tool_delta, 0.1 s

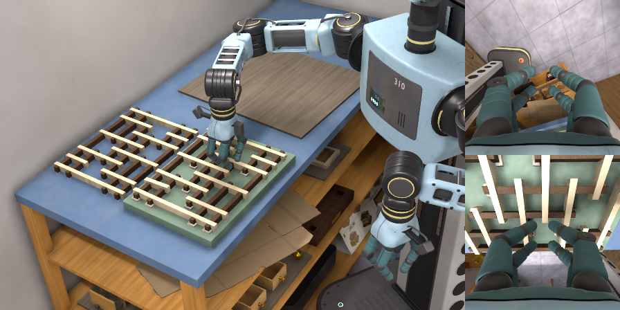R -71 1020 1346, 0 100 0, 57 0 82, 16, tips 18 -15 131, 19 16 131, -19 17 131, -19 -17 131. L 251 967 914, -1 100 0, -88 -1 -47, 20, tips 19 18 131, 19 -18 131, -19 -18 131, -19 18 131. Base. Camera 1911, -3 60 80, 100 6 0

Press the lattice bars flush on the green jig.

R499486526501500500491t500505500i500495500m500495500r500505500 L500500500t500499500i500500500m500501500r500500500 B500500500
